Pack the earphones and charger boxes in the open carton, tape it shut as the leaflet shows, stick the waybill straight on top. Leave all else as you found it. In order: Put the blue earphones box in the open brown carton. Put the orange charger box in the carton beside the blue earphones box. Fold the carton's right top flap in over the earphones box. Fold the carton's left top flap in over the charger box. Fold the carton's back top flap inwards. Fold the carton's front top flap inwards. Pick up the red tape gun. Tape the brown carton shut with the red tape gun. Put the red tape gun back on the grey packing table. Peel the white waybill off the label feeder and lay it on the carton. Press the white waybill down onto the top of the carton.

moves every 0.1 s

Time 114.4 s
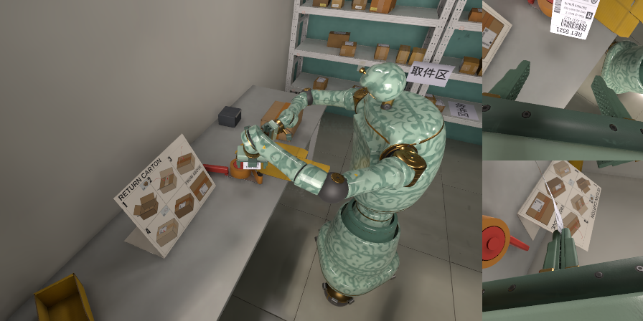C539 R515690514422527444499410457000e593680605 L514689470501591542600500497090e570650401

B481460471
B480455468
B478451465
B476448462
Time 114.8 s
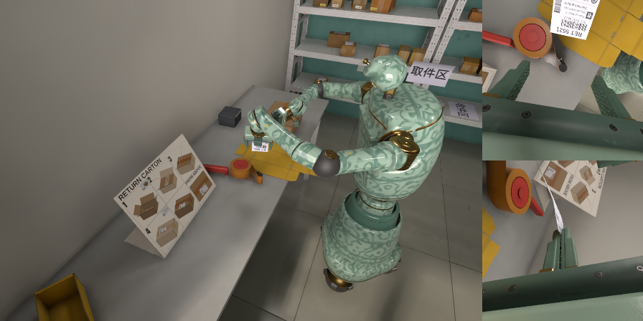C539 R528691548417527452495409458000e613680630 L523689504505591542599500487090e572650429

B475448461
B475446461
B476447462
B477449463
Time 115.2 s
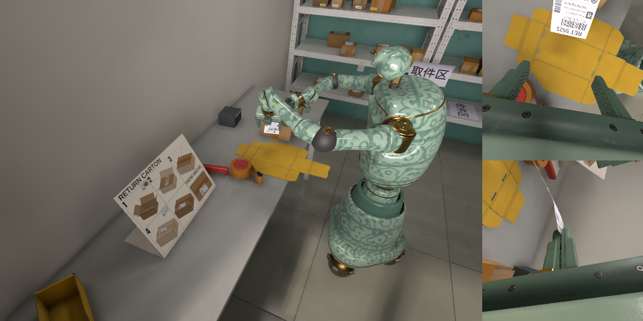C539 R548690586412527462490409459000e641680657 L538689542510591541597500476090e578650462

R500499499 B477451464
B479455467
B481459470
B484465474
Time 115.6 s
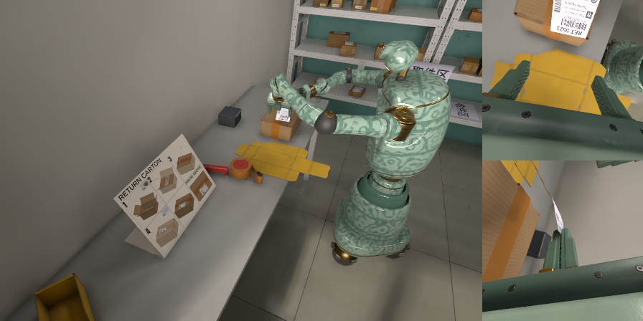C539 R568690615408527470486409460000e668680678 L553688573514591540594500467090e585650490

B487470478
B490477484
B493484489
B496492494
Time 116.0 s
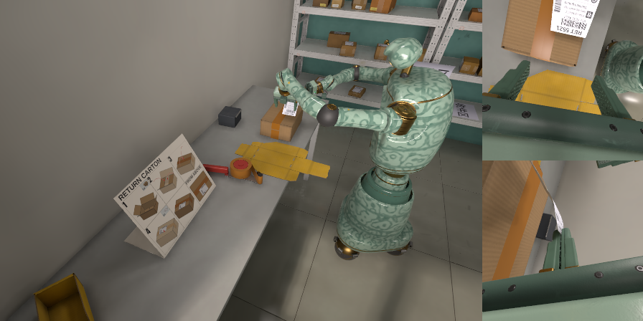C539 R578690628407527474485409461000e683680688 L562688586515591539593500463090e591650504

hold
hold
hold
hold
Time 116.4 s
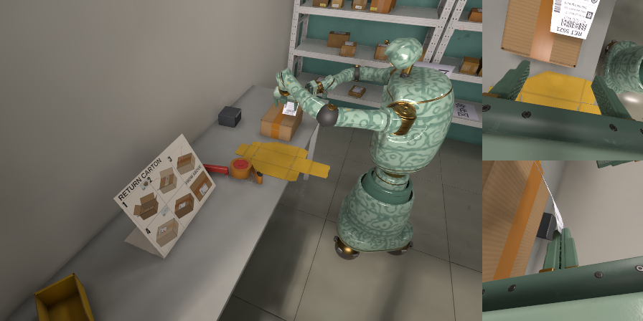C539 R578690628407527475484409461000e684680688 L561689586515591539593500463090e591650505

R501501500 L501499500500500500460
R498512499500503500500 L501500500500500500460
R496522498500506500500 L501502502500500500460
R497523499500506500500 L506512516500501500483
